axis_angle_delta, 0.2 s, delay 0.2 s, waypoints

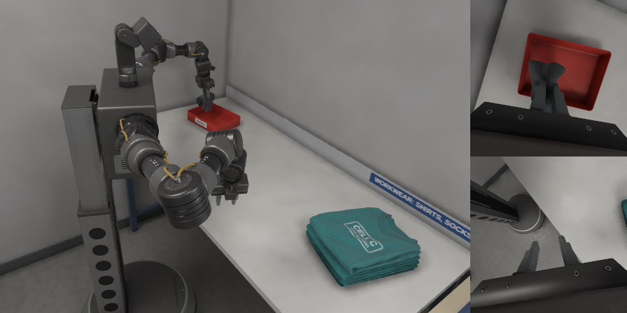R 330 -340 271, 1 34 -94, 100 -5 0, 39. L 449 732 172, 17 21 -96, 54 -84 -9, 12. Base. Camera 99 -1268 1046, 22 82 -53, 97 -23 6

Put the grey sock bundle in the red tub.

right position: 0.0 0.0 0.0
left position: 1.5 1.4 -1.0; rotation: 0.86 0.45 -0.25 3.0; gripper: 0.7
base: 0.0 0.0 0.0
